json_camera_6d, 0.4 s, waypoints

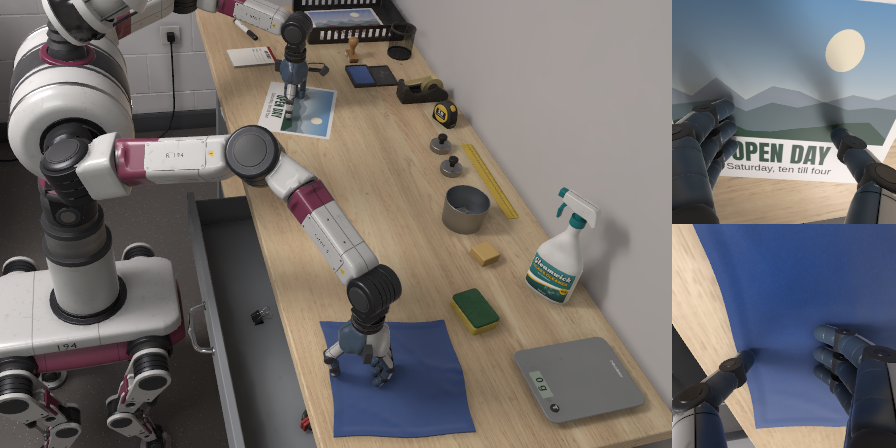R 40 283 1338, -11 73 68, 99 3 13, 59, tips 0 -39 145, 23 38 147, 0 38 147, -23 38 147. L -127 -347 1994, -10 73 68, -9 67 -73, 96, tips 0 58 145, 23 -56 147, 0 -56 147, -23 -56 147. Camera 2029, 11 -73 -68
{"right": {"position": [0.040, 0.283, 1.338], "rotation": [-0.079, -0.685, 0.724, 0.991, 0.025, 0.132], "gripper": 0.059, "thumb": [0.000, -0.039, 0.145], "index": [0.023, 0.038, 0.147], "middle": [0.000, 0.038, 0.147], "ring": [-0.023, 0.038, 0.147]}, "left": {"position": [-0.127, -0.347, 1.994], "rotation": [0.991, 0.137, 0.003, -0.091, 0.672, -0.734], "gripper": 0.096, "thumb": [0.000, 0.058, 0.145], "index": [0.023, -0.056, 0.147], "middle": [0.000, -0.056, 0.147], "ring": [-0.023, -0.056, 0.147]}}

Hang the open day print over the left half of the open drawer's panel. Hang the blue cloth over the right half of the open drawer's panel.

{"right": {"position": [0.039, 0.285, 1.341], "rotation": [-0.092, -0.685, 0.723, 0.990, 0.013, 0.138], "gripper": 0.053, "thumb": [0.000, -0.034, 0.145], "index": [0.023, 0.033, 0.146], "middle": [0.000, 0.033, 0.146], "ring": [-0.023, 0.033, 0.146]}, "left": {"position": [-0.127, -0.344, 1.996], "rotation": [0.990, 0.139, 0.006, -0.090, 0.674, -0.733], "gripper": 0.084, "thumb": [0.000, 0.048, 0.145], "index": [0.023, -0.049, 0.147], "middle": [0.000, -0.048, 0.147], "ring": [-0.023, -0.048, 0.146]}}
